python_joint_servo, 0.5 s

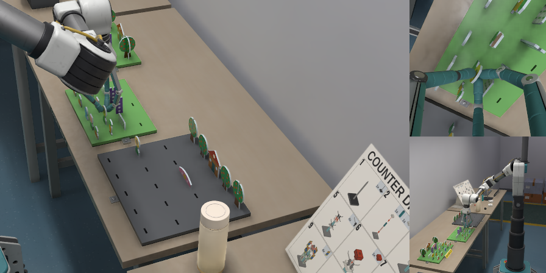R joints 53 24 -90 101 51 -82 82, 485 -10 50, 5 -2 -100, 100 -5 5, 5, tips 0 -10 198, 6 6 199, -7 5 198. Torso joints 467. Base. Camera -99 -1442 1124, 43 67 -60, 86 -50 5
arm.servo_j([0.932, 0.420, -1.574, 1.755, 0.889, -1.437, 1.436])
arm.gripper.move(0.005)
arm.move_thumb(0.000, -0.010, 0.198)
arm.move_index(0.006, 0.006, 0.199)
arm.move_middle(-0.007, 0.005, 0.198)
torso.move(0.467)
base.move(0.000, 0.000, 0.000)

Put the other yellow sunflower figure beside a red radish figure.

arm.servo_j([0.997, 0.634, -1.502, 1.902, 1.017, -1.468, 1.364])
arm.gripper.move(0.018)
arm.move_thumb(0.000, -0.016, 0.199)
arm.move_index(0.014, 0.008, 0.199)
arm.move_middle(-0.013, 0.008, 0.199)
